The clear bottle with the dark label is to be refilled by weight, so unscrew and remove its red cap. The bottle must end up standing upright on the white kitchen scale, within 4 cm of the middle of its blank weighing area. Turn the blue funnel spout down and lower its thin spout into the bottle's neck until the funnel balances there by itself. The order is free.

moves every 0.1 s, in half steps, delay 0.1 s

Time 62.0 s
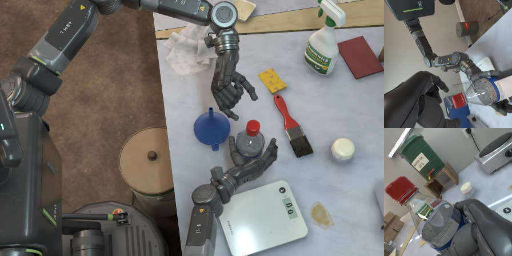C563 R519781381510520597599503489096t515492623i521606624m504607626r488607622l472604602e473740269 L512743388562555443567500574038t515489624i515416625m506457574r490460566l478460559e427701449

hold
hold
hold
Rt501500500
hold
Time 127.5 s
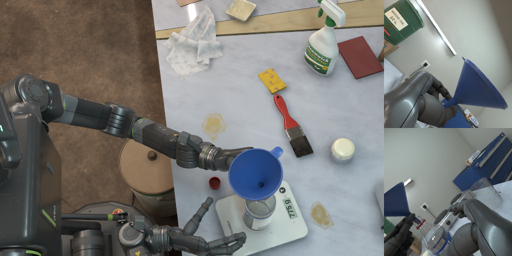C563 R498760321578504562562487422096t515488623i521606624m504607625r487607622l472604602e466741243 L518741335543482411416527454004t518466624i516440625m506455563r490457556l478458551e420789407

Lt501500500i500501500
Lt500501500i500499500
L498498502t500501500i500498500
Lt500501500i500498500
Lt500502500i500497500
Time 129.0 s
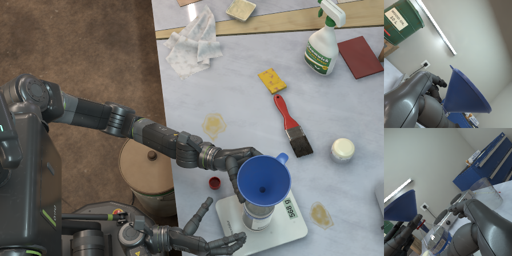C563 R498760321578504562562487422096t515488623i521606624m504607625r487607622l472604602e466741243 L518741335543482411416527454062t515506625i515401626m506456574r490459566l479461560e420789407

hold
Ll500501501
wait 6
L498500502
L498502502
L498506502
L496510501
L496512501
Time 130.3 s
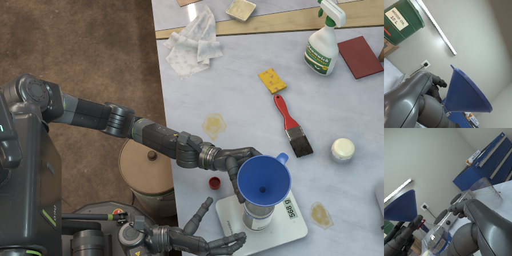C563 R498760321578504562562487422096t515488623i521606624m504607625r487607622l472604602e466741243 L518742335543482411416527454062t515506625i515401626m506456574r490459566l478461560e419790406

L498514502
L498512502
L498510502
L492504513
L484502530
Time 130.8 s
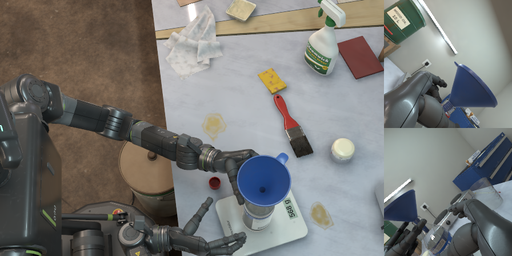C563 R498760321578504562562487422096t515488623i521606624m504607625r487607622l472604602e466741243 L518745335543482411415527454062t515506625i515401626m506456574r490459566l478461560e416791406

L475500549
L470498558e471492561
L464494568
L461492577
L459492581
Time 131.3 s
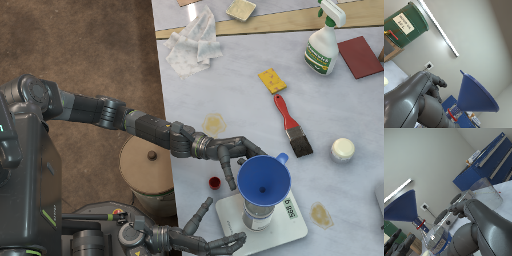C563 R498760321578504562562487423096t515488623i521606624m504607625r487607622l472604602e466741243 L511745350543482411416527454062t515506625i515401626m506456574r490459566l479461560e409789419

L461488577
L467490564
L473490551
L481494536
hold
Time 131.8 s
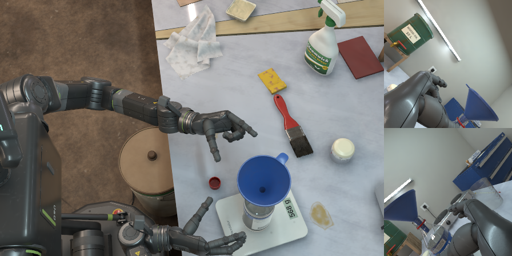C563 R498760321578504562562487422096t515488623i521606624m504607625r487607622l472604602e466741243 L504744365543482411416527454062t515506625i515401626m506456574r490459566l479461560e399786431

hold
hold
hold
hold
hold
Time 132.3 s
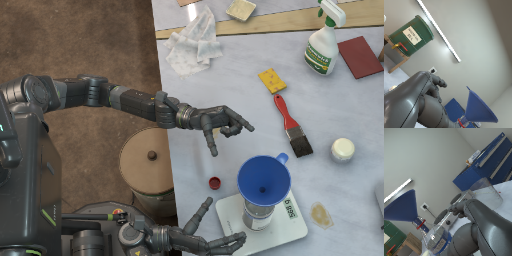C563 R498760321578504562562487422096t515488623i521606624m504607625r487607622l472604602e466741243 L504744365543482411416527454062t515506625i515401626m506456574r490459566l479461560e399786432

hold
hold
hold
hold
hold
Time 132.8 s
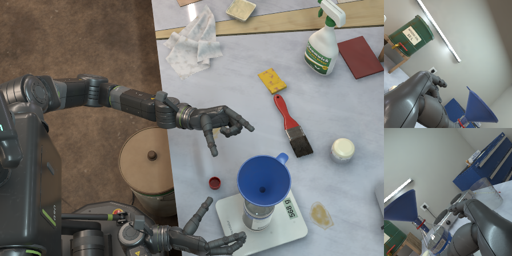C563 R498760321578504562562487422096t515488623i521606624m504607625r487607622l472604602e466741243 L504744365543482411416527454062t515506625i515401626m506456574r490459566l479461560e399786432

done
